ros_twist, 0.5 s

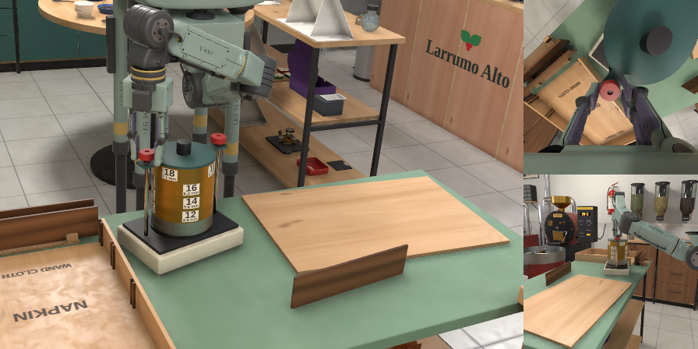R 705 -321 239, 0 0 -100, 57 82 0, 36. Base. Camera 1925 -721 805, -80 43 -42, 44 90 8

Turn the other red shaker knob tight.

twist: {linear: {x: 0.000, y: -0.002, z: -0.001}, angular: {x: -0.01, y: 0.00, z: 2.01}}
gripper: {position: 0.042}
cmd_vel: {linear: {x: 0.000, y: 0.000}, angular: {z: 0.000}}
